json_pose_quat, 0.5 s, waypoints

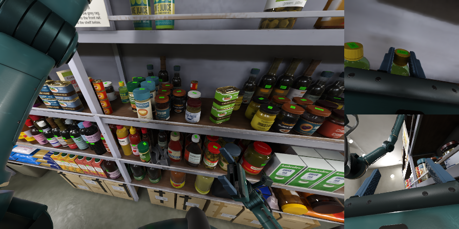R 364 -115 1083, 13 65 75, 98 -18 -1, 100. L 686 146 1654, 100 0 0, 0 -100 1, 31. Base. Head 10 35. Camera 117 15 1440, 81 14 -57, 17 -98 0
{"right": {"position": [0.364, -0.115, 1.083], "rotation": [0.602, -0.276, -0.224, -0.715], "gripper": 0.100}, "left": {"position": [0.686, 0.146, 1.654], "rotation": [0.002, 0.708, 0.001, 0.706], "gripper": 0.031}, "base": [0.000, 0.000, 0.000], "head": [0.175, 0.611]}

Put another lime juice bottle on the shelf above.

{"left": {"position": [0.689, 0.146, 1.648], "rotation": [0.002, 0.706, 0.002, 0.708], "gripper": 0.055}}
